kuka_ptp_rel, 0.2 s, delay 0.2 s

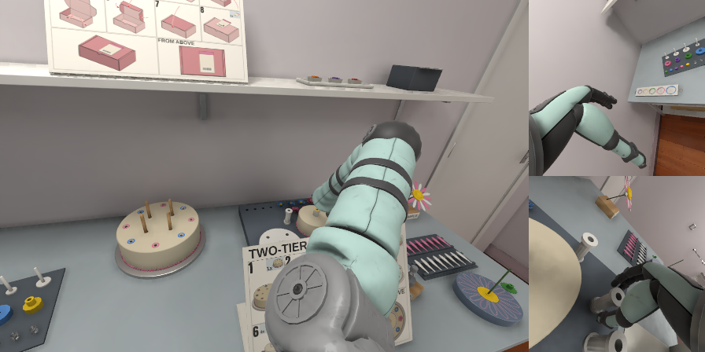R joints 57 121 -122 91 102 -58 150, 29 -734 84, 0 0 -100, -84 -54 0, 45, tips 13 11 105, 20 68 105, 5 68 105. L joints 15 131 17 98 147 -85 47, 408 364 507, 0 0 -100, -100 0 0, 81, tips 13 10 103, 18 -89 104, 3 -90 105. Torso joints 280. Base. Head -66 27. Camera 76 -85 616, 32 -81 -48, -91 -41 8

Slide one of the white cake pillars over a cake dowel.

R: GRIP(33.8)
R: SET_thumb({thumb_x -0.1, thumb_y 4.0, thumb_z 0.0})
R: SET_index({index_x 0.0, index_y -3.7, index_z 0.0})
R: SET_middle({middle_x 0.0, middle_y -3.8, middle_z 0.0})
